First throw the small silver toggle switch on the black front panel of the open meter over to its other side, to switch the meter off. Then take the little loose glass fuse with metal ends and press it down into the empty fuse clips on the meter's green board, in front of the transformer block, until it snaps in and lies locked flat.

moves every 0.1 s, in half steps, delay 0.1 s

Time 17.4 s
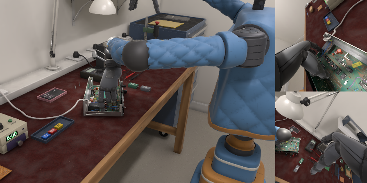C525 R508541549501600500409501543096t517487622i529606624m506607625r482607621e573517601 L478624494511599513518485597054t517501624i528406625m506456575r487460567e503557442

hold
hold
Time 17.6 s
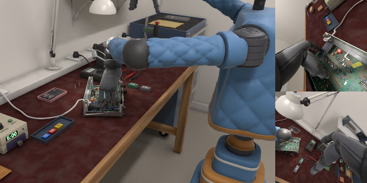C525 R509541549501600500410501543096t517487622i529606624m506607625r482607621e573517601 L478624494511599512518486597054t517501624i528406625m506456575r487460567e503557442

L502504499
L502502499
L502490499e499486503
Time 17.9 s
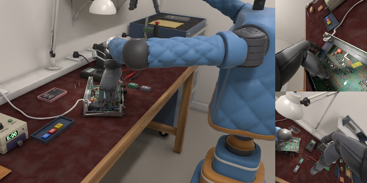C525 R508541549501600500410501543096t517487622i529606624m506607625r482607621e573517601 L478624494511599512518486597054t517501624i528406625m506456575r487460567e503557442

L504474500e498468501
L509456500e499458498
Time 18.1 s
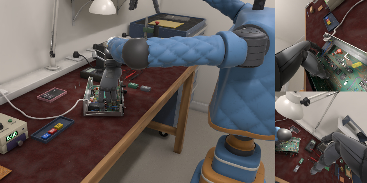C525 R508541549501600500409501543096t517487622i529606624m506607625r482607621e573517601 L478623494511599512518486597054t517501624i528406625m506456575r487460567e503553442

L516444501e500450500
L529436503e503442496
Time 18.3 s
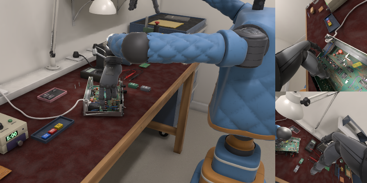C525 R508541549501600500409501543096t517487622i529606624m506607625r482607621e573517601 L478619494511599513518485597054t517501624i528406625m506456575r487460567e503551442

L542436503e504438500
L556448505e506442504
